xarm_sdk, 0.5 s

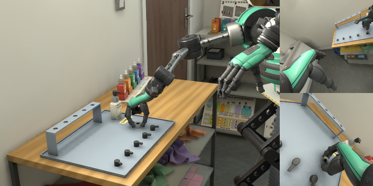R 610 -28 22, 0 0 -100, 92 -39 0, 22, tips 15 27 124, 24 63 126, 6 65 125, -10 40 63, -21 39 57. L 370 364 274, 0 0 -100, -100 0 0, 96, tips 15 12 123, 21 -106 124, 4 -106 125, -13 -107 122, -28 -104 102. Base. Camera 797 1288 636, -14 -93 -34, -99 16 -3
right.set_servo_cartesian([610.5, -27.7, 22.2, -179.8, 0.0, 67.0])
right.set_gripper_position(198)
right.move_thumb(14.6, 26.6, 124.2)
right.move_index(24.2, 63.0, 125.7)
right.move_middle(6.1, 64.9, 125.1)
right.move_ring(-9.9, 40.3, 62.8)
right.move_little(-20.7, 39.0, 56.9)
left.set_servo_cartesian([370.2, 363.5, 274.4, 180.0, 0.0, -90.1])
left.set_gripper_position(850)
left.move_thumb(15.0, 12.0, 123.1)
left.move_index(21.1, -105.7, 124.2)
left.move_middle(4.0, -106.2, 125.3)
left.move_ring(-12.6, -106.9, 121.5)
left.move_little(-28.1, -104.4, 102.2)
base.move(0.0, 0.0, 0.0)

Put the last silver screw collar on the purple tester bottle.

right.set_servo_cartesian([603.7, -65.4, 61.5, -179.9, 0.0, 70.9])
right.set_gripper_position(66)
right.move_thumb(15.8, 39.6, 121.2)
right.move_index(23.0, 55.1, 123.7)
right.move_middle(6.0, 59.7, 123.1)
right.move_ring(-9.8, 41.3, 58.0)
right.move_little(-20.6, 39.8, 52.9)
base.move(-0.1, -0.1, 0.0)
